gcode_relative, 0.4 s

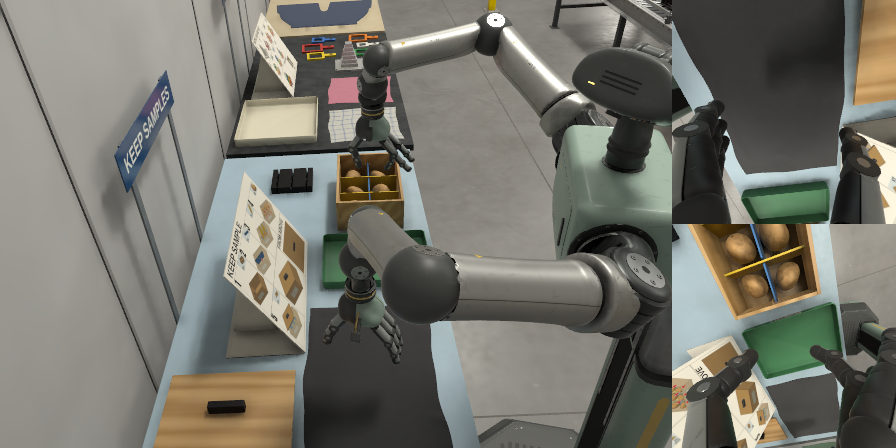R 571 -378 255, 1 0 -100, -100 0 -1, 60, tips 0 -40 145, 23 102 129, 0 38 147, -23 100 132. L 492 163 149, 1 -1 -100, 100 1 1, 126, tips 0 76 145, 23 -74 147, 0 -74 147, -23 -74 147. Base. Camera 314 917 1052, 22 -77 -60, -97 -24 -5

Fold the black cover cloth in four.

T1 G91 G1 X0.1 Y0.3 Z-37.0 A0.0 B0.0 C0.0 S59.9
T2 G91 G1 X-0.4 Y0.1 Z-36.5
